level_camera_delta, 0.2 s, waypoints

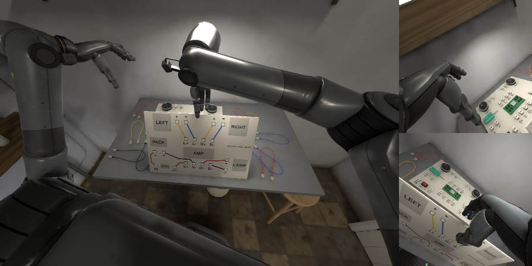R -5 323 380, -1 95 -33, 7 33 94, 47, tips 17 16 123, 26 78 125, 6 79 125, -15 79 121. L -272 220 472, 30 89 34, -31 43 -85, 96, tips 17 13 122, 29 -106 123, 6 -107 125, -18 -107 121. Base. Head 20 50. Camera 1450, 0 77 64, 100 0 0

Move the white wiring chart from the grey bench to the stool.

R500530488501500500499t500500500i500499500m500500499r500500500 L500499500 B500500500
